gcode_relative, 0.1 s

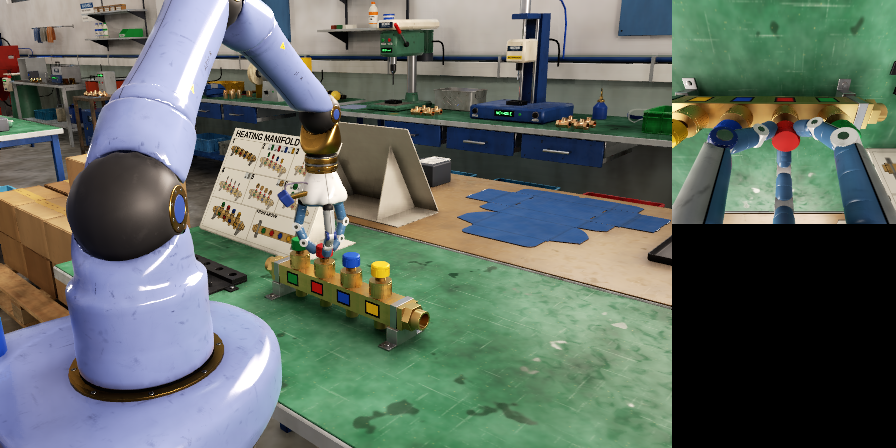R 539 212 126, 0 0 -100, 51 86 0, 24, tips 0 -17 145, 17 11 145, -19 11 145. Base. Camera -208 -548 506, 68 67 -30, 69 -72 -3

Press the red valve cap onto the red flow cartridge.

G91 G1 X-0.2 Y-0.8 Z0.7 A0.0 B0.0 C0.0 S8.9
M100 (thumb) 0.0 -4.0 3.8
M100 (index) 5.0 1.9 5.8
M100 (middle) -2.9 2.3 5.4
